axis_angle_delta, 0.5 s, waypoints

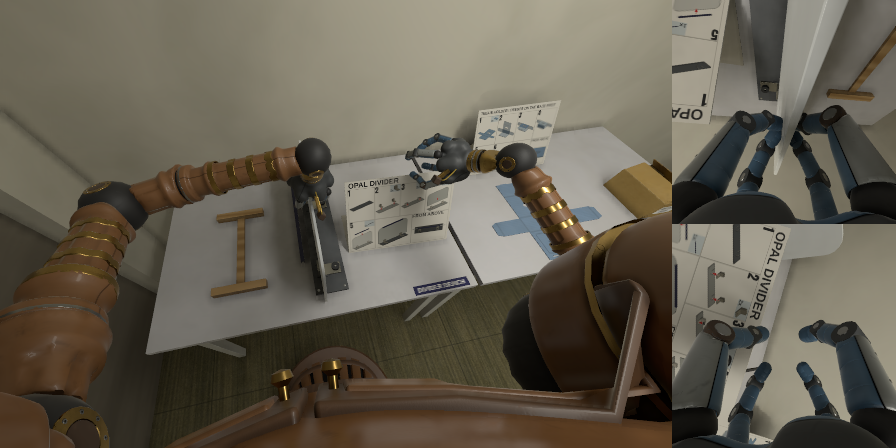R 665 -401 352, 71 41 -57, 71 -41 58, 65, tips 0 -42 179, 42 0 178, 0 42 179, -42 0 179. L 654 -31 294, 44 5 -90, -72 62 -31, 9, tips 0 19 174, 14 1 175, 5 -10 174, -11 4 175. Base. Head -11 56. Camera 107 -17 924, 54 -10 -84, -19 -98 0

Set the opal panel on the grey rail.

right position: 0.0 0.0 0.0; gripper: 6.5; thumb: 0.0 0.0 0.0; index: 0.0 0.0 0.0; middle: 0.0 0.0 0.0; ring: 0.0 0.0 0.0
left position: -0.2 0.1 -0.4; rotation: 0.27 0.96 0.00 0.6; gripper: 0.0; thumb: 0.2 -0.5 -0.2; index: -3.5 0.2 -3.0; middle: -0.6 3.1 -2.6; ring: 2.5 -1.9 -2.0
